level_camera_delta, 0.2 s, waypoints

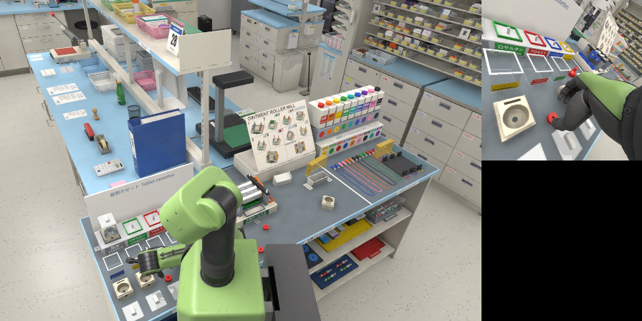R -229 1144 847, 0 100 6, 33 -5 94, 41, tips 15 19 124, 24 75 125, 6 75 125, -10 40 66. Base. Camera 1209, 3 58 81, 100 -5 0

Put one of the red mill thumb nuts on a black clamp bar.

R503517491496502500501t500500500i500500500m500500500r500500500 B500500500
